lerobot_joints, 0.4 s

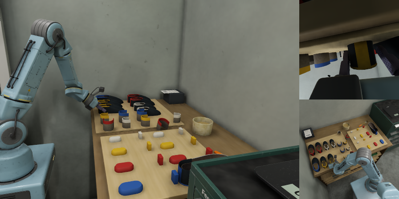R joints -34 24 21 132 -120 54 -50, 438 287 33, 77 1 -64, -2 100 -1, 61. Torso joints 343. Camera 357 -820 416, 29 92 -28, 96 -29 3
{"j1.pos": -33.8, "j2.pos": 24.3, "j3.pos": 21.0, "j4.pos": 131.8, "j5.pos": -119.7, "j6.pos": 54.1, "j7.pos": -50.4, "grip.pos": 85, "t1.pos": 342.8}

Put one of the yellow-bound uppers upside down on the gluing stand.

{"j1.pos": -33.7, "j2.pos": 24.5, "j3.pos": 21.2, "j4.pos": 131.9, "j5.pos": -120.2, "j6.pos": 54.4, "j7.pos": -50.1, "grip.pos": 67, "t1.pos": 343.1}
